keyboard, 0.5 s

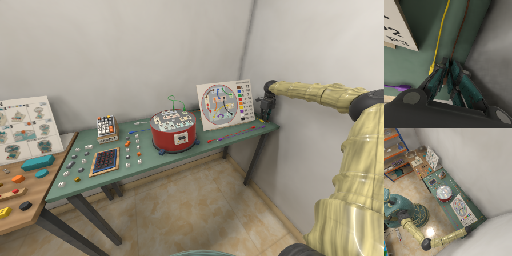R 538 472 833, 14 99 5, 91 -15 39, 11. Base. Head -18 34. Camera 495, 0 56 83, 100 0 0

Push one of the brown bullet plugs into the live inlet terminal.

> d1 r66 w1 x2
